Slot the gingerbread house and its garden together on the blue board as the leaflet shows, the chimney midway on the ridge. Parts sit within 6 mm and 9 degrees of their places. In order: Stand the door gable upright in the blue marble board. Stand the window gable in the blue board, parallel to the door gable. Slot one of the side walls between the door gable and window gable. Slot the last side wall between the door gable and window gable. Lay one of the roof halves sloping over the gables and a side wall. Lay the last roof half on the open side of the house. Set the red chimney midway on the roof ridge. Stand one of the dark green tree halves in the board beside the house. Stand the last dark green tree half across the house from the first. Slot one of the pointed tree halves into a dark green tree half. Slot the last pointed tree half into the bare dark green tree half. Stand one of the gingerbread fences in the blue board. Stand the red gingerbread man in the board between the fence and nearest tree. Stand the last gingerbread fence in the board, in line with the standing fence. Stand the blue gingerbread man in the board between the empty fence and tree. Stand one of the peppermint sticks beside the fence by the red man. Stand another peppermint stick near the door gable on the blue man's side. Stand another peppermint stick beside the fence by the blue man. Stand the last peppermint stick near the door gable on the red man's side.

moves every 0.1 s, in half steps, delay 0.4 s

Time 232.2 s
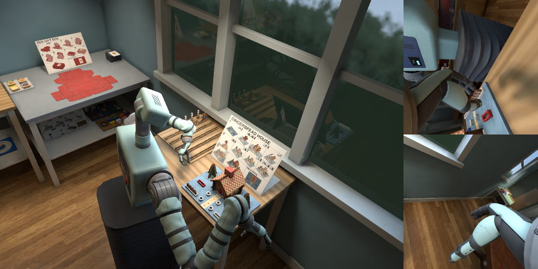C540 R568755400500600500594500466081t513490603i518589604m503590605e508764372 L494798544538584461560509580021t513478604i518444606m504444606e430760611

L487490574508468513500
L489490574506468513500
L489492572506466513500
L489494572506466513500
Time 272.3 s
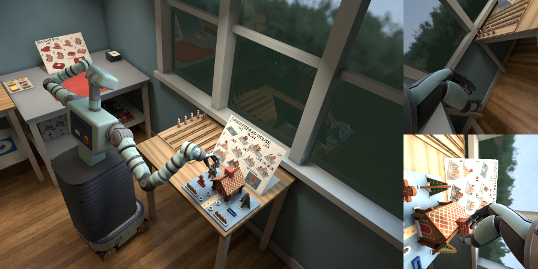C540 R532772513554578469553498585022t513523604i518556605m504557605e447786492 L340769693499600500406499465022t512478605i518443605m504443605e254759675

R486490602500472500500
R484492603502472500500
R486494600502472500500
R486496602502472498500
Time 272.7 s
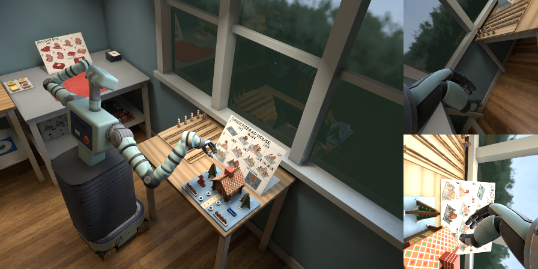C540 R529769536558578478537498593022t513523604i518556605m504557605e452783494 L340769693499600500406500465022t512478605i518443605m504443605e254760675

R486498602502472498500
R486498602500470498500e535478536
R488500602500470500500
R488502602502472500500
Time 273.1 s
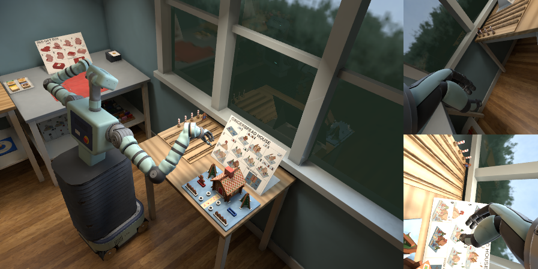C540 R527768559562578490518499598022t513523604i518556605m504557605e458777498 L340769693500600500406500465022t512478605i518443605m504443605e254760675

R488504600502472498500
R488506600502470498500e532478546
R488508600502470498500e536492560
R488508602504472498500
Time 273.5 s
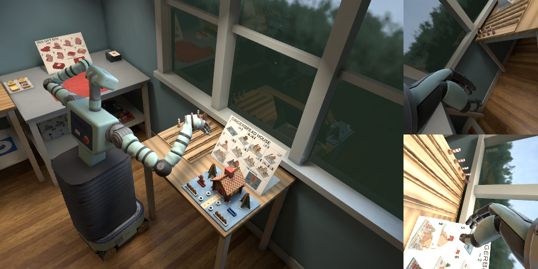C540 R524769579563578500499500600022t513523604i518556605m504557605e465772505 L340769693499600500406500465022t512478605i518443605m504443605e254760675

R488510602504474500500
R490512602502474500500
R488514602502472498500
R488516602502472498500
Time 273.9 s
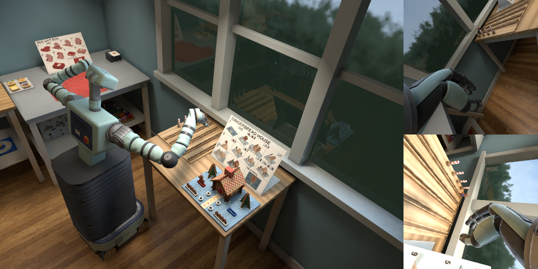C540 R522771605562577515476500597022t513523604i518556605m504557605e472766516 L340769693500600500406500465022t512478605i518443605m504443605e254760675

R488520600502476498500
R488522600502476498500
R488526600502476498500
R488530600502478498500
